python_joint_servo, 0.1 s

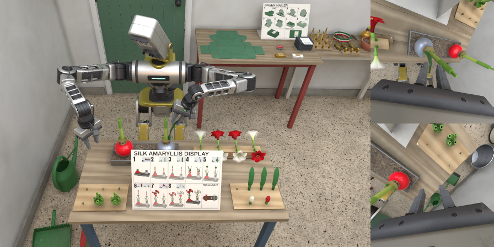R joints 117 48 -112 85 -72 90 -20, 495 -289 259, 0 0 -100, 80 -60 0, 36. L joints 111 53 -95 122 117 -69 -111, 353 95 271, 0 -44 -90, 2 -90 44, 20. Torso joints 334. Base. Camera 1415 104 1254, -73 3 -68, 1 100 3
right.servo_j([2.049, 0.837, -1.959, 1.476, -1.258, 1.576, -0.351])
right.gripper.move(0.036)
left.servo_j([1.939, 0.927, -1.658, 2.134, 2.035, -1.200, -1.942])
left.gripper.move(0.020)
torso.move(0.334)
base.move(0.000, 0.000, 0.000)

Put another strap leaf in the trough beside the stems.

left.servo_j([1.975, 0.982, -1.632, 2.124, 2.063, -1.253, -1.916])
